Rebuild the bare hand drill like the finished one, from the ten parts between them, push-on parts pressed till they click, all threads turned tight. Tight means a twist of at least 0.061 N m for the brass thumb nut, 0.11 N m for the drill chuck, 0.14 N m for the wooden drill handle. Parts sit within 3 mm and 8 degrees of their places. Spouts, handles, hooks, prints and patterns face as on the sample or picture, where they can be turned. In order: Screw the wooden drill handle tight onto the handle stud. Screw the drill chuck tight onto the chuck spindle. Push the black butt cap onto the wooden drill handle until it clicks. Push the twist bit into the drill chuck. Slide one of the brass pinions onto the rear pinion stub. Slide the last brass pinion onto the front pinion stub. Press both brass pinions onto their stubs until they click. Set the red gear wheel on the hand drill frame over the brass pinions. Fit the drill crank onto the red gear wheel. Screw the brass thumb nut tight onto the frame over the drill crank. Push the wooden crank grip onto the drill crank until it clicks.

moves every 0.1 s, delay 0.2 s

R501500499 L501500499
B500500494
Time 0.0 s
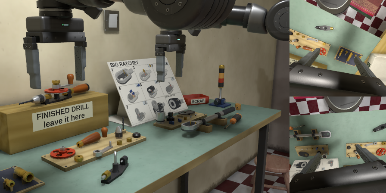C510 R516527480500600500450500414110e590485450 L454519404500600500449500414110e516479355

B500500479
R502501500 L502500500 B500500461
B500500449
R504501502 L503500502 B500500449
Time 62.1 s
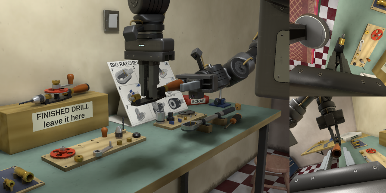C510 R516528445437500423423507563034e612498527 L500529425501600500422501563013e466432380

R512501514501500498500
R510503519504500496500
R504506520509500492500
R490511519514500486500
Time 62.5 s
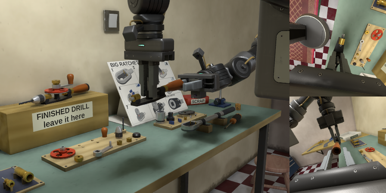C510 R519528449437502423423508563034e617494528 L500529425501600500422501563013e466432380

R478514517519500482500
R468517516523500478500
R464518515526501476500e436447494
R462518515527501474500
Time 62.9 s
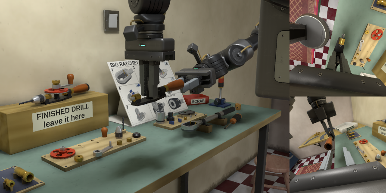C510 R514532457440529426424509565034e609481530 L500529425501600500422501563013e466432380

R462518515528501474500
R462518516529502473500
R462518518530502473500
R462517518529502474500
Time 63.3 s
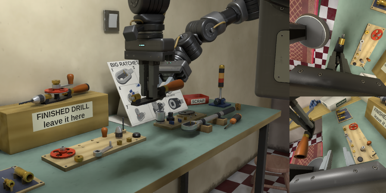C510 R499539463456571445428509569034e581459520 L500529425501600500422501563013e466432380

R465515517528502475500
R470515515525502478500
R475517512521502481500
R484522507515501487500e451535437
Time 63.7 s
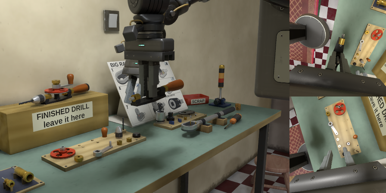C510 R484546471484597480432504573034e550448492 L500529425501600500422501563013e466432380

R491526503510500491500e465543452
R499527501505500495500e479542472
R503525499e487536486
R505519499e493529493
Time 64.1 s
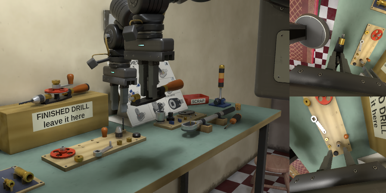C510 R477553474500600499434501575034e538459474 L500529424501600500422501563013e466433380

R505513498e495524493
R504506499e495516493 L502500499
R504503498
hold
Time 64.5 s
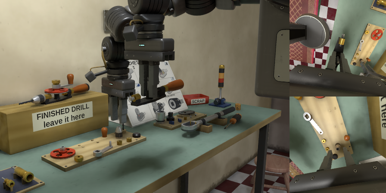C510 R477560474501600500434500575034e537465474 L500529425501600500422501563013e466433380

hold
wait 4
R504500500
hold
hold
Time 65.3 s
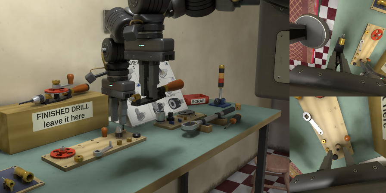C510 R477560474501600500434500575034e537465474 L500529425501600500422501563013e466432380

hold
R504504499
R504508499
R504515499
R504520500e494527490
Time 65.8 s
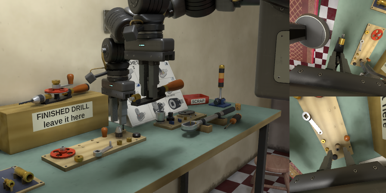C510 R477561474501600500434500575034e537466474 L500529425501600500422501563013e466432380

R505523499e495530489
R505522499e495528489
R505515499e496520488
R505509499e496516489
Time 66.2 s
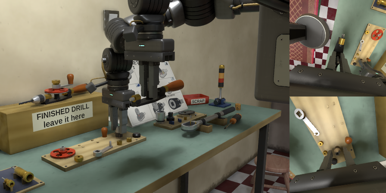C510 R477569475501600500434501575034e536473473 L500529425501600500422501563013e466433380

R504502499e497511490
Re497510490
hold
R505500499501500500477
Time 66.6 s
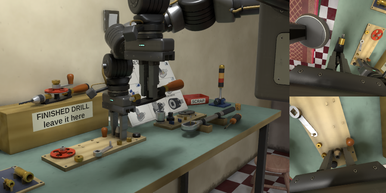C510 R477571474501600500434501575034e536475473 L500529425501600500422501563013e466433380

R505501499
hold
hold
hold
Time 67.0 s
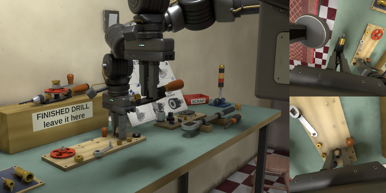C510 R477571475501600501433500575021e536474473 L500529425501600500422501563013e466433380

hold
R504498499 L502500499500505500500
R504496499 L502500499500511500500
R504489499 L502499499501521501500
R505484498499500501500 L502499499501529501500
R507477496497499503500 L502499499500540500500
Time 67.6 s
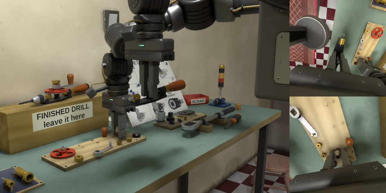C510 R477570475501600501433500575021e536473473 L500529425501600500429501570013e466432380

R510474494495497505500 L502500499500547500500e501499502
R514472490490494510500 L501500500500552500500
R518473484485491515500 L501499499501552500500
R524475478481488521500 L502499499500553500500
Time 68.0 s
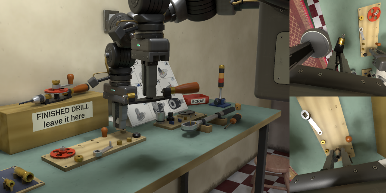C510 R478561473495600496431500573021e542464485 L500529425501600500477500597013e467431380

R527477475479486524500e562518565 L502499499500553500500e502499502
R530478473478485527500e568529559 L502500499500552500500
R530477473479485529500 L502500499501549500500
R530477473480487531500 L502500499501550500500
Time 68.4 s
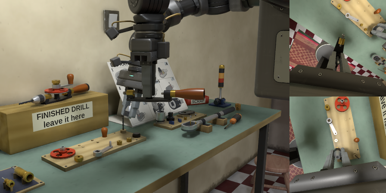C510 R487551465472591469421496561021e566467512 L500529425501600499547500588013e468429381

R530476473480488532500 L501499499501552500500e502499502
R531475474481489533500 L501500499500554500500
R532474476482491534500 L501500499500554500500
R532475476483493534500 L502500499500554500500e502500502
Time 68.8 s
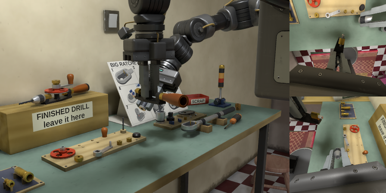C510 R499542455449561440416478550021e593482525 L500529425501600500592499538013e469427381

R530476477484495533500 L502499499500552500500
R524479478487496529500 L501499498500545500500
R517483480490498524500 L501500498500537500500
R507490482493499516500 L501500498500526500500
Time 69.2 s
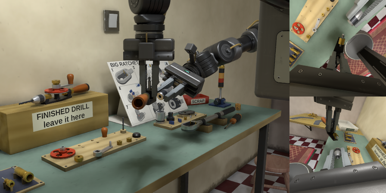C510 R510532447437520425426455550021e611499526 L500529425500600499595499468013e470426381

R500495484496499509500 L501500499500518500500
R497498488 L501500499500509500500
R497500492 L502500499500504500500
hold
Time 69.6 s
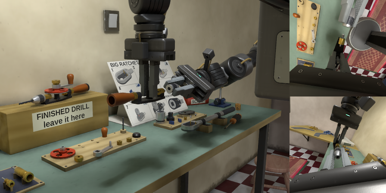C510 R513527441436501423435446553021e612507524 L500529425500600499579499438013e470426381

hold
R501500499
hold
hold
hold
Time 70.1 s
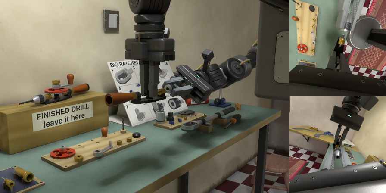C510 R512527440436501423435446553021e611507523 L500529425501600499578499437013e470426381

hold
R501501498499500501500
R500501498
R500501498499500501500
R500501498499500501500
R500502497498500501500
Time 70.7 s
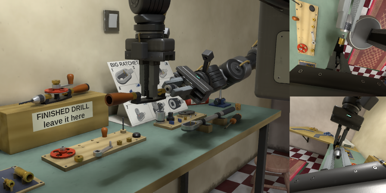C510 R512528439436500423435446554021e610508523 L500529425501600499578499437013e470426381

R500503497498500502500
R499502496
R498501495
R497500495
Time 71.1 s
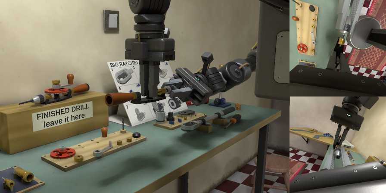C510 R511528439436497423436446555021e610510522 L500529425501600499578499437013e470426381

R498500495
R498500495e490499499
R498500495 Le499502501
hold
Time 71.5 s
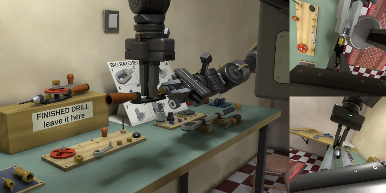C510 R510528437436497423436446555021e608510522 L500529425501600499578499437013e470426381

hold
hold
R500500498489499489500
R500500498478498476500
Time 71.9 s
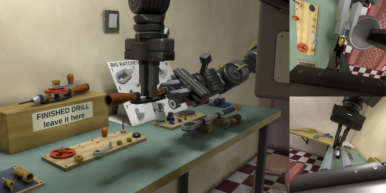C510 R510528436436497423436446555021e607510522 L500529424501600499578499437013e470425381

R501500498468498464500
R501500498463498457500
R501500497459497453500e498506496
R501500497458497453500
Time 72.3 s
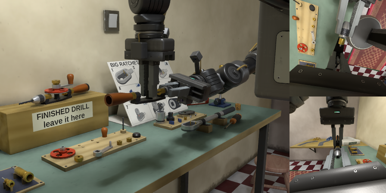C510 R510528436437497423423500563021e609512521 L500529424500600499578499437013e470425381

R500500498458497453500
R501500498458497453500e498508496
R501499498458497453500
R501499498458498452500
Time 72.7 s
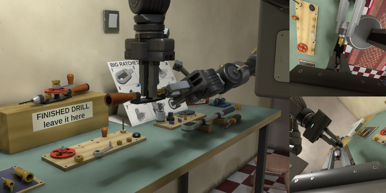C510 R510528436437496422446575540021e610515519 L500529424500600499578499437013e471425381

R500499498459498452500
R500499498458497453500e498506496
R500500498458497452500
R500500498458497452500
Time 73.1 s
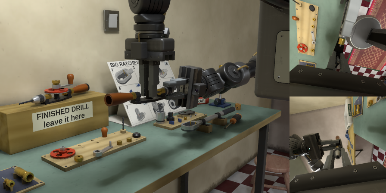C510 R510528436437496422507599489021e611518518 L500529424500600499578499437013e470425381

R500500498458498452500
R500500498458498453500
R500500498458497453500e497506496
R500500498458497452500
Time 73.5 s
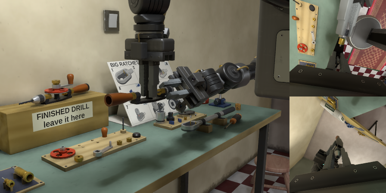C510 R510528436437496423563556446021e613521516 L500529424500600499578499437013e470425381

R500500498459497452500
R500500498458497452500
R500500498458497452500
R500500498459497453500e496507496
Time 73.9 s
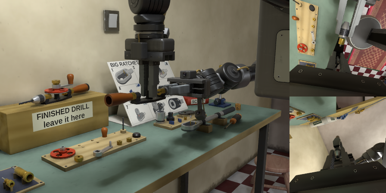C510 R510528436437496423576474440021e614523515 L500529424501600499578499437013e470425381

R500500498459497453500
R500500498458497452500
R500500498458497452500e496506495
R500500498460497454500
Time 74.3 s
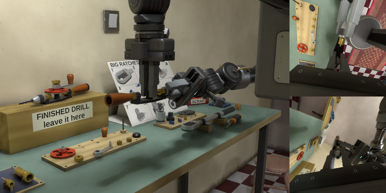C510 R509528436437496423536410475021e615526513 L500529424500600499578499437013e470425381

R500501498464498459500
R500501498471498467510
R500501498482499480500
hold
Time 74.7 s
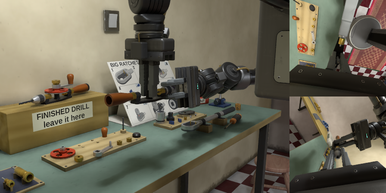C510 R509528436437496423481404520021e615529511 L500529424500600499578499437013e470425381

R501501498498500498500
R502500499502500501500
R502500499511501512500
R501500499522502525500e494493504
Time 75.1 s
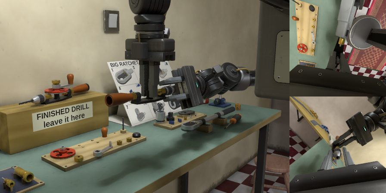C510 R509528436437496423474407526031e615529511 L500529425500600499578499437013e471425381

R501501499532502537500
R501501499539502544500
R501501499542502547500
R501500499543503549500e493491506
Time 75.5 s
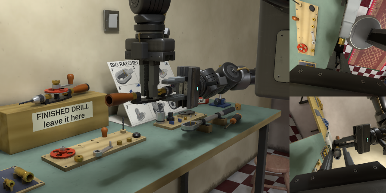C510 R509528436437496423518402490031e615527512 L500529425500600499578499437013e470425381

R501501499543503550500
R501500499543503550500
R501500499543503549500
R502500499543503549500e493491506
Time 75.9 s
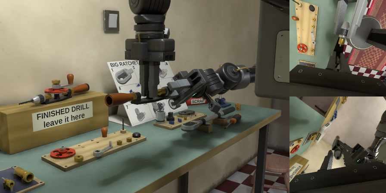C510 R509528436437496423570453446031e614524514 L500529425500600499578499437013e470425381

R502501499543503549500
R501501499543503549500
R501500499544503549500
R501500499543503549500e492491504
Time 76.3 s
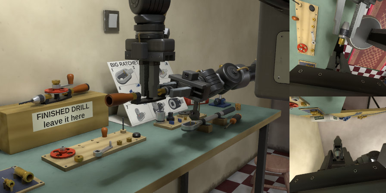C510 R509528436437496423570539440031e613521516 L500529425500600499578499437013e471425381

R501500499543503549500
R501501499543503549500
R501501499544503550500
R501500499543503549500e492491504
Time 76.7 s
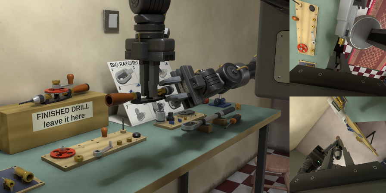C510 R509528436437496423520596479031e611518518 L500529425500600499578499437013e471425381

R501500499543503549500
R501500499543503549500
R502501498543503549500
R501500499543503550500e491492503
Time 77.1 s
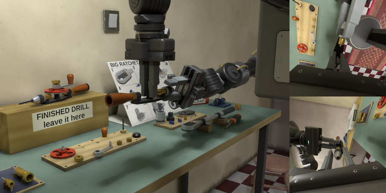C510 R509528436437496423462588527031e610516519 L500529425500600499578499437013e471425381

R501501499543502549500
R501501499543503549500
R501500498543503549500
R502500498542503548500
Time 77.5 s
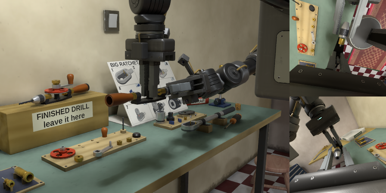C510 R509528436437496423423508563031e608512521 L500529425500600499578499437013e471425381

R501500499538502543500e491492502
R501501499530502534482
R501501499518501521500
hold
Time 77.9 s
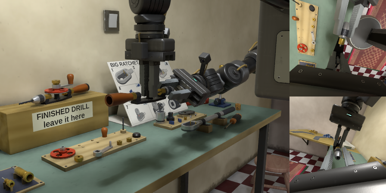C510 R510528436437496423442437551025e607510521 L500529425500600499578499437013e471425381

R501500499
hold
hold
R501500499490499488500
R501500499478499475500
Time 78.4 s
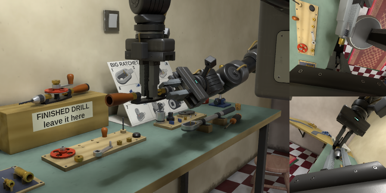C510 R510528436437496423447430547021e607510521 L500529425500600499578499437013e471425381

R501500499467498462500e499505498
R501501499462498456500
R501500499458497452500
R501500499457497451500e500507496
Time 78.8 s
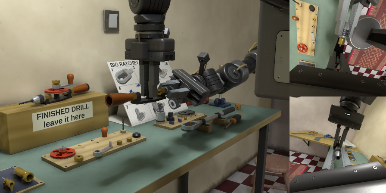C510 R510528436437496423427470561021e608511521 L500529425500600499578499437013e470425381

R501500499457497451500
R501501499457497451500
R501501498457498452500e499507496
R501500499457498451500
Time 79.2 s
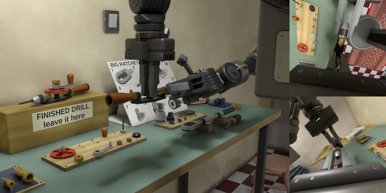C510 R509528436437496422434555551021e609514520 L500529425500600499578499437013e471425381

R501500499458497452500
R501500499457497451500
R501500498456497451500
R501500499457498451500e499507496
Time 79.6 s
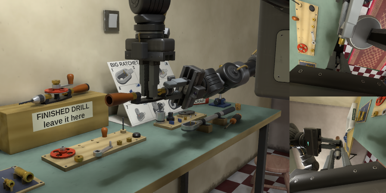C510 R509528436437496422489599504021e611517518 L500529425500600499578499437013e471425381

R501500499457497452500
R501500499457497452500
R501500499457497451500
R501500499457498451500e498506496
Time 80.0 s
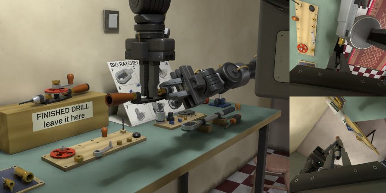C510 R509528436437496422553571454021e612520517 L500529425500600499578499437013e471425381

R501500499457498451500
R501500499457498451500
R501500499457497451500
R501500499457498452500e498507495
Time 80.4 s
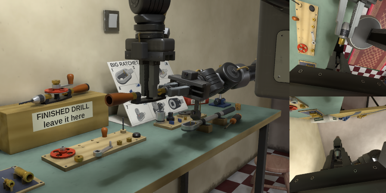C510 R509528436437496422577491437021e613523515 L500529425500600499577499437013e470425381

R501500499457498452500
R501500499458498452500
R501500499457497451500
R501500499458498452500e497506495
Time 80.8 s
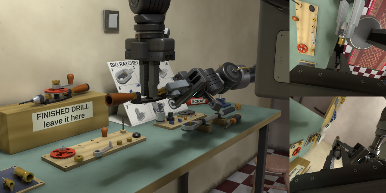C510 R510528436437496422545417467021e614526513 L500529425501600499577499437013e470425381

R501500499463498458500
R501500499470498466510
R500501499482499479500
R501501499492500491500
